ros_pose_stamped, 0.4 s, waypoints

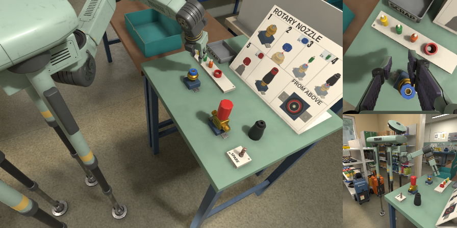R 660 -181 959, 43 9 -90, 19 -98 0, 31. Base. Camera 22 -611 1543, 46 40 -79, 69 -72 4
pose: {position: {x: 0.6604, y: -0.1812, z: 0.9595}, orientation: {x: -0.969, y: -0.093, z: -0.226, w: 0.023}}
gripper: {position: 0.0313}
base: {forward: 0.0000, left: 0.0000, turn_left: 0.000}

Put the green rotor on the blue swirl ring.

pose: {position: {x: 0.7145, y: -0.1577, z: 0.9433}, orientation: {x: -0.913, y: 0.030, z: -0.407, w: -0.012}}
base: {forward: 0.0000, left: 0.0001, turn_left: 0.000}
